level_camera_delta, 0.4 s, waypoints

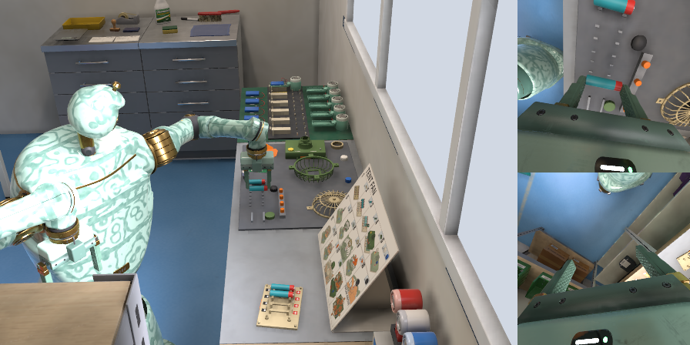R -439 835 983, 0 100 0, 63 0 78, 110. L -37 1032 1685, 0 100 1, 100 0 -2, 63. Base. Camera 1113, -2 50 86, 100 3 0

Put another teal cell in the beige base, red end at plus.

R500500500 L517475358499504499490 B500500500
